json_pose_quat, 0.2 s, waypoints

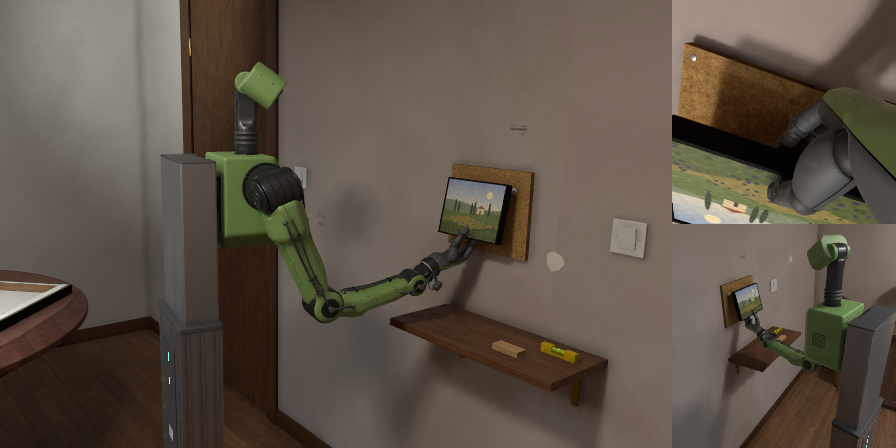R 666 -170 1150, 38 -22 90, 91 26 -32, 15, tips 14 33 124, 24 63 126, 6 64 125, -10 43 56. Base. Camera -485 -1618 1517, 44 88 -19, 90 -44 2
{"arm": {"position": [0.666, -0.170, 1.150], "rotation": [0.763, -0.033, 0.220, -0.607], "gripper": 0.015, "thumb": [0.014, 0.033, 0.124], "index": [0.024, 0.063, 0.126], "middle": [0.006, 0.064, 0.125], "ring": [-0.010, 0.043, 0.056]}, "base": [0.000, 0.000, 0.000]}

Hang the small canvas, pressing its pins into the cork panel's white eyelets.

{"arm": {"position": [0.665, -0.170, 1.152], "rotation": [0.764, -0.032, 0.219, -0.606], "gripper": 0.001, "thumb": [0.017, 0.059, 0.114], "index": [0.022, 0.048, 0.121], "middle": [0.006, 0.052, 0.119]}}
